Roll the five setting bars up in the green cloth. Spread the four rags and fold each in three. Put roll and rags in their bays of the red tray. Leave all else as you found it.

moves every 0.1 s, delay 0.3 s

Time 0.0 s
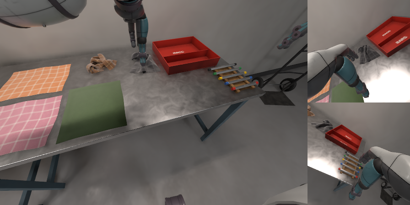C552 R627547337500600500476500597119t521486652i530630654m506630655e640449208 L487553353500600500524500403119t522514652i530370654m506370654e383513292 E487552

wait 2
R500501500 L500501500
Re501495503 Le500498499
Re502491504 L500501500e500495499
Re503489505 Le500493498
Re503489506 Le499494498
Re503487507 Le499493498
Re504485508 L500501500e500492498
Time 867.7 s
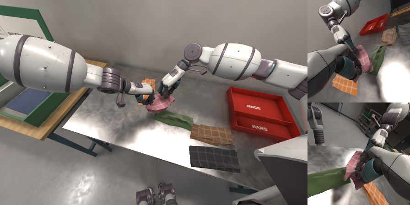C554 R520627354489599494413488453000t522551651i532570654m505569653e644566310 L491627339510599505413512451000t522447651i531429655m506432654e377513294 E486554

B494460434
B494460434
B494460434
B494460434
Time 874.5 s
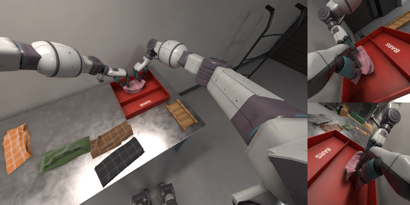C554 R474649412490599494414488451000t521552651i532570654m505569653e564580345 L445649397510599507415512450000t521447652i530430655m506432654e381531301 E486554

L500500500
hold
hold
R504500502 L503499502
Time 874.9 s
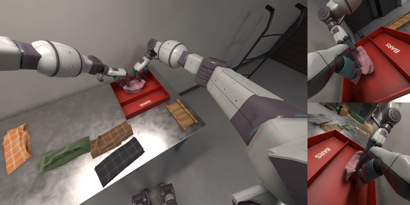C554 R474649413490599494414488451000t521552651i532570654m505569653e564580345 L445649397510599506415512449000t521447652i530430655m506432654e381531301 E486554

R508500505 L508498504e502505502
R511501508500500501500 L512498507500501500500e504507503
R511501509 L513498507
R509501509 L511498507
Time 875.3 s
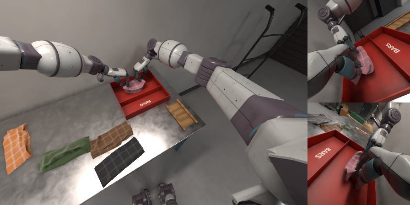C554 R474649413490599494414488451000t521552651i532570654m505569653e564580345 L445649398510599506415512449000t521447652i530430655m506432654e382531302 E486554

R506500507 L507498506
R501502504 L502500503
R496506502 L498502501
R492509501 L493503500
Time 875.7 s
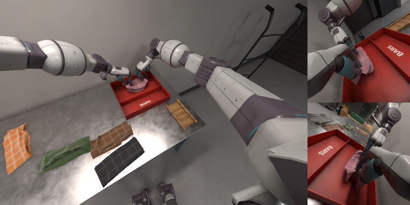C554 R478650416489599494414487451000t521552651i532570654m505569653e563579345 L450648400510599506414512450000t521447652i530430655m506432654e384533303 E486554

R490511500 L490504500
R489513499 L489505500
R489514499 L490506500
R489514499 L490507500
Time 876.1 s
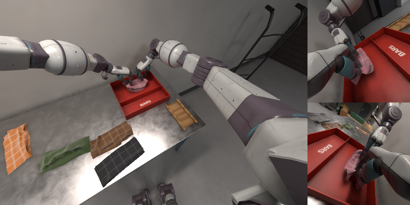C554 R477652418489599494414487451000t521552651i532570654m505569653e559580345 L450649401510599506414512450000t521447652i530430655m506432654e385534304 E486554

R489513499 L490508500
R491510501 L491508501
R493507502 L493508502
R497505504 L496509503
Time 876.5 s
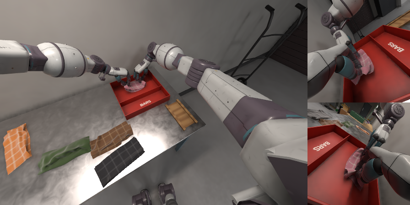C554 R473658417489599494414487451000t521552651i532570654m505569653e552582344 L445651401511599506414512450000t521447652i530430655m506432654e383536303 E486554

R499503505 L500509505
R501502507 L501510506
R502502507 L502511507
R503502507 L502512506
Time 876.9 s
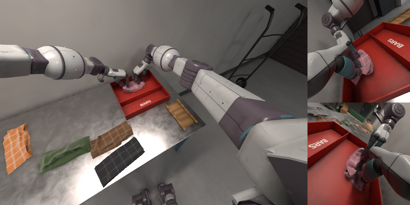C554 R470661418489599494414487451000t521552651i532570654m505569653e545582344 L442655402511599506414512450000t521447652i530430655m506432654e383540303 E486554

R503502506 L503511506
R503502506e467489497 L502508505
Re466489496 L502507503
R501501502 L500505502t502486495i500513495m500505498
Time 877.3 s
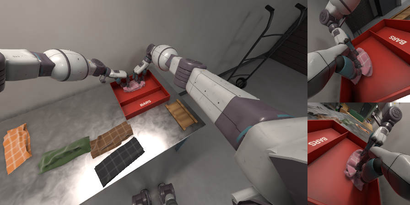C554 R471661420489599494414487451000t521552651i532570654m505569653e538580344 L443659404511599506414512450000t521447652i530430655m506432654e385545305 E486554

Lt503483493i499515494m500506497
Lt503480491i499517493m500507496
Lt503477490i499519492m501508496
Lt504474488i499521491m501509496
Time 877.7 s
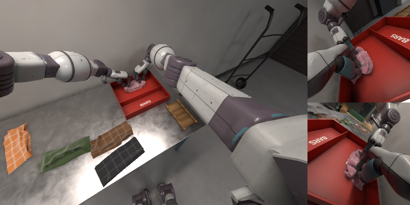C554 R472662422489599494414487451000t521552651i532570654m505569653e527577343 L444661407511599506414512450000t521446652i530430655m506432654e388547306 E486554

Lt504472487i499522490
R500501501500500499500t503523490i497482493m501492497 Lt504475489i499520492m500508496
R500502502501500498500t502512496i498490496m501496498e510503502 L501503500499500502500t502488495i500512495m500504498
R500502502501500497500t501496501i499500500m501502501e517504503 L500503500t500504500i499502499m500498500e502500502
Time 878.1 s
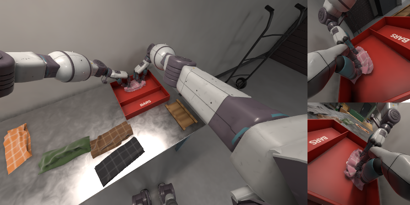C554 R472662423489599494414488451000t521552651i532570654m505569653e527577343 L443661407510599506414512450000t521446652i530430655m506433654e387547306 E486554

R502502502502500497500t500491502i500503500m500504501e518504503 L500503500498501503500t500511502i498496500m500494501e501501501
R502503501t500490502i499504500m500504501e513503502 L498503499i498498500m500496501
R502502502501500498500t500487502i499506500m500506500e508501501 L498502499499500502500t501514502i499495500m500493501e500500500
R502503502i500504501m500503500e504501501 L497502498499500502500i500498500m500497500e499500500
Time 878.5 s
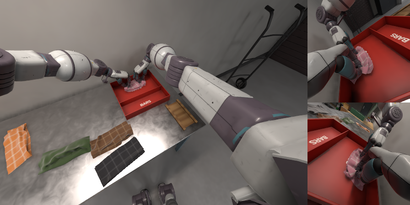C554 R472662423492600495414490451000t521551651i530570654m506570654e530577344 L444661407509599505414510450000t521447652i531430655m506432654e388546306 E486554

R502503502501500499500t500486501i500505500m500505500e503501501 L497502498499500502500t500515501i500495500m500495500
R504503502501500499500i500502500m500502500e503500500 L496502499t500511502i500498500m500499500
R504504502t500485501i500505500m500505500e501500500 L497502499499500501500t500513501i500495500m500496500
R504504502500500499500t500490501i500502500m500502500 L497503499
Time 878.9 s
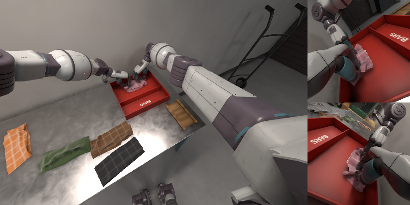C554 R472662423495600497413494450013t521543652i529576654m506576654e534578344 L443661406506600504413507450010t521456652i529426654m506425655e388546306 E486554

R503504502t501488501i500505500m500505500 L497503498499500501500t501512501i500494500m500494500
R504504502500500499500m500504500 L496503499t501508501i500497500m500497500e497502498
R504504502t501487501i500506500m500506500 L496503499t501510501i500495500m500495500e496503497
R504504502t500490501i500503500 L496503499t500505500e497502498
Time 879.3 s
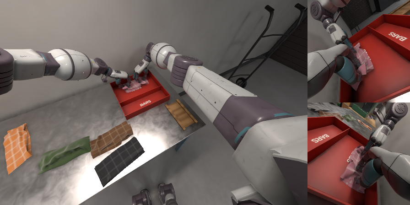C554 R473662424496600498413495450025t521535652i530580655m506580654e534577344 L442661406504600503413505450022t521465653i530422654m506423655e388545307 E486554

R504504502500500500500t500487501i500505500m500505500 L497502499t500508500i500494500m500494500e498501499
R504504501 L497502499t500504500i500497500m500497500e498501499
R504504502t500488501i500506500m500505500e502502500 L497502499t500506500i500495500m500494500e497501498
R504504502t501491501i500504500e497501499 L497502499t500504500m500496500e497501498
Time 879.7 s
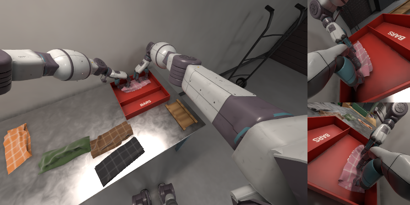C554 R475662425497600498413497450037t522528653i530585655m506585654e532577344 L441662405503600502413504450036t522473654i530417654m506417655e387545306 E486554

R504504501t501490500i500505500m500505500e494501499 L497502499t500507500i500494500m500494500e497501498
R504505501 L497502499t500507500i500494500m500495500e498501498
R502505500e497501499 L498502500t500505500i500496500e499501499
Rt500496500m500501500e507503501 Lt500502500e500501500
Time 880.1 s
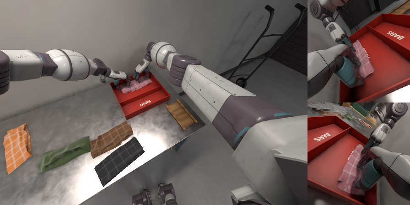C554 R476661426497600499413497450051t521520653i530591655m506591654e532576344 L439662404503600502413504450046t521477653i530411654m505410655e386545305 E486555

Rt499500500i500499500m500499500 L500502501500500501500
Rt500508500i500496500m500497500 Lt499500500
Rt501515499i500492499m500495499 Lt500499500
Rt501519498i500490498m500495498 Lt500498500
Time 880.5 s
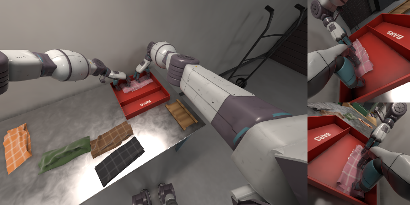C554 R476662426498600499413498450059t522515653i530594655m506594655e531576344 L439662404504600502413504450056t522482653i530406655m505406655e386545305 E486554

Rt501514499i500493499m500496499 Lt500497500
Ri500496500m500496500 Lt500497500
Rt500500501 L500501501500500499500t500496500
hold
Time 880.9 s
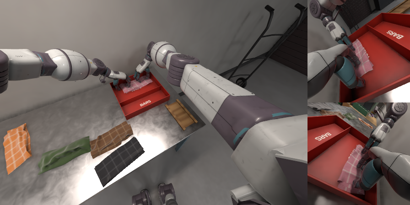C554 R477662426498600499413498450042t522526652i530587654m506590654e530576344 L439662404502600502413503450057t522483653i530406655m505406655e386544305 E486554

Rt500498501m500498501 Lt500496500
R500501499t500497501i500500501 L500499501
R500498499 L500496501t499497500
R501494500m500498500 L500492501t499499500
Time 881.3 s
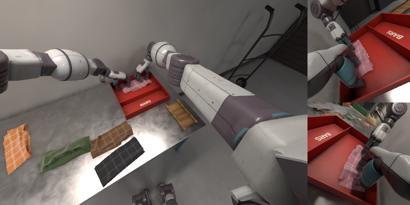C554 R477662426498600499413497450032t522532652i530583654m506586654e530576344 L439662404503600502413503450055t522481653i530406655m505406655e386545305 E486554

R501490500t499499501i500503500m500501500 L501489500t500501500
R501486499t499497500i500506500m500505500 L500486500e495494497
R500485498t500494500i500509500m500509500 L500486499e493497495
R501484498t500492500i500509500m500509500 L501484497e493493495
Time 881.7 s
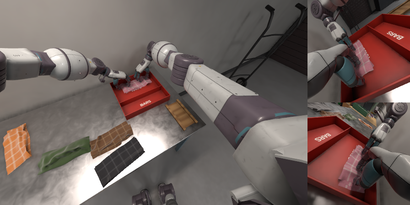C554 R477661425498600498413497450034t522530653i530583655m506585654e536576344 L439660403503600502413504450052t521477653i530406655m505406655e386543304 E486554

R502481496 L503481496e494486495
R505478491 L504477492
R507474487 L506474487
R509471484 L508470484
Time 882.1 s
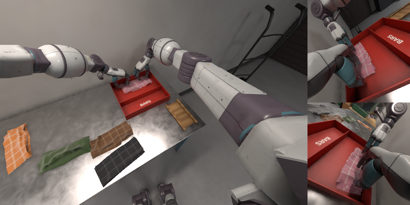C554 R477655425497600498413497450044t521526653i530590655m506591654e544574346 L439655403503600502413504450053t521478653i530406655m505406655e383540303 E486554

R509469482 L508470482
R509472481 L508473482
R508474483 L508474483
R507479487 L507479486
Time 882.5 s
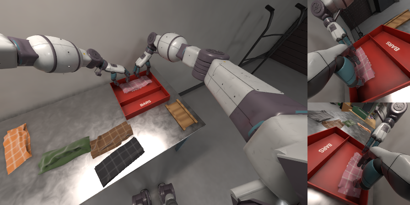C554 R479644421497600499413497450053t521521653i530595655m506595654e561572347 L441643399503600502413504450053t521478653i530406655m505406655e379530300 E486555

R505483490 L505484490e496486494
R503491494500500500500 L503492494e496495496
R501497498 Le498499498
L500499500
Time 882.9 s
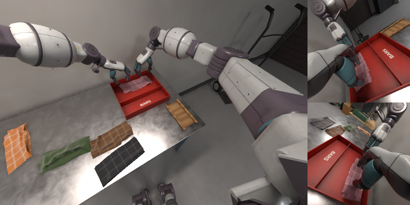C554 R482634414497600499413497450053t521521653i530595655m506595654e575569347 L444633392503600502413504450053t521478653i530406655m505406655e377518296 E486554

hold
R500502499499500500500
L500501500
R499500498 L499500498
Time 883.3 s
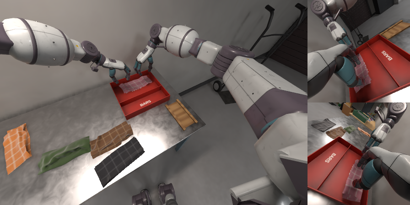C554 R483630412497600499413497450053t521521653i530595655m506595654e578568346 L445629390503600502413504450053t521478653i530406655m505406655e376516295 E486554

R497501490 L497501490
R494502481 L495502482
R492502473 L493502474
R489501468 L492502469
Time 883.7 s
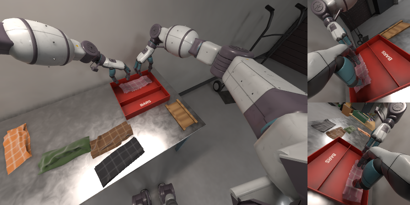C554 R483630412497600498413497450053t521521653i530595655m506595654e578569346 L445629390503600502413504450053t521478653i530406655m505406655e376516295 E486554

R487502463e516503495 L491502464
R486503459500499500500 L489503460499499501500
R485503455 L488503457
R485504452 L488503454
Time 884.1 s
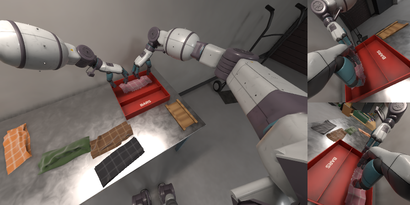C554 R480631402497600499413497450053t521521653i530595655m506595654e584571344 L443630380503600502413504450053t521478653i530406655m505406655e371513289 E486555

R484504450e512504495 L487504451
R482504449e509502496 L486503450e476495466
R482503448500499500500e506503497 L486504449499500500500e470505460
R482505447e503506497 L486505448e467514455
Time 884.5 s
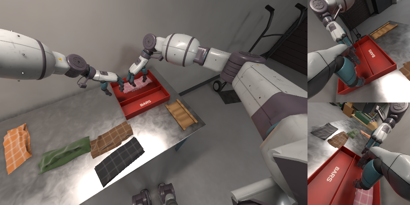C554 R474632383498600499414498449053t521521653i530595655m506595654e590573342 L438632362502600502414503449053t521478653i530406655m505406655e364507279 E486554

R482505447e501506498 L486505449499499500500e468517451
R483504449e499505499 L487504451e469520449
R484505450e497506500 L488505452e472523448
R484505452e495506500 L488505453e475524447
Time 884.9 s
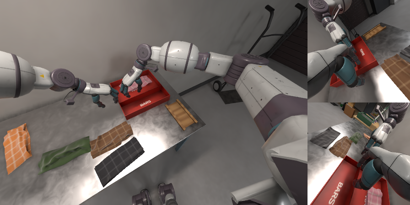C554 R467634364498600499414498449053t521521653i530595655m506595654e593574341 L433633344502600502414503449053t521479653i530406655m505406655e352508263 E486554

R485505455500499500500 L489506456e478525446
R487505458 L490507459e482528448
R489507462 L491507463e485532448
R490508466 L493508468499500501500e489533453
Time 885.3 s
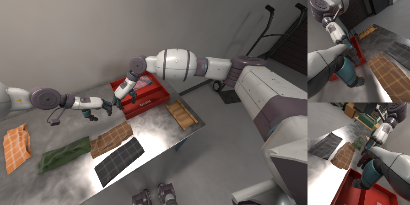C554 R460636340499600499414498449053t521521653i530595655m506595654e592575341 L427635320502600502415503448053t521479653i530406655m505406655e340516240 E486555

R492506473m500502500 L494507474m500497500e493527460
R494508477 L496509478e497522471
R496511481m500504500 L497512483e498517479
R497515484 L499516486m501496500e499515487
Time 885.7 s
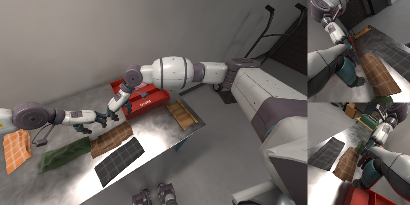C554 R456638326499600499414499448052t521521653i530595655m506593654e589578341 L424638306502600502415503448052t521479653i530406655m506407655e334529218 E486554

R497519486m500505500 L499520488e499513492
R497523487 L499523488e500513496
R497523488500499500500m500506500 L500524489m500496500e500513498
R497520490 L500521492m500496500e500510501
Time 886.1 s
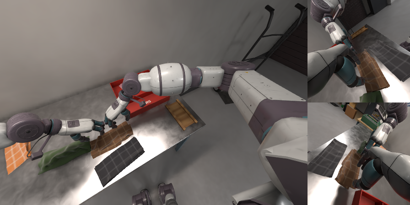C554 R453644316499600499414498448052t521521653i530595655m506592654e587581340 L422643296502600502415503448052t521479653i530406655m506407655e333538207 E486554

R498517492 L501519493m500495500e500508503
R498513494m500506500 L501514496499500501500e500506504
Lm499495500
L501503501
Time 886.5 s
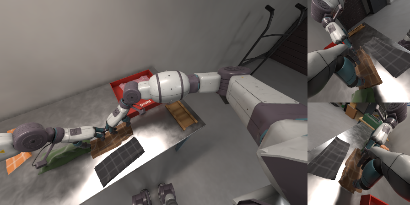C554 R453653311498600499415498448053t521521653i530595655m506593654e586586338 L421652291502600502415503447052t521479653i530406655m506407654e333543204 E486554

Rm500506501
Rm500506501
R499500500m500507501 L502501502499501501500m499495500
R498503501m500506500 L502504501
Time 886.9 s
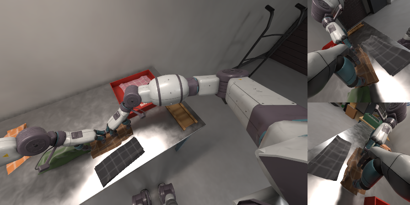C554 R453656310498600499415498448053t521521653i530595655m506594655e586588337 L421656290502600502415503447053t521479653i530406655m506406654e333545203 E486554

R498505503501501499500 L502506500499502501500
R498507504501502499500 L503508499499503500500m500495500e500506505
R498508506500502500500 L503509499500503500500e500507504
R498509505500501500500m500502500 L502510498m501497500e501507505
R499509504m500499500 L501509499500502501500m501501500e501506506
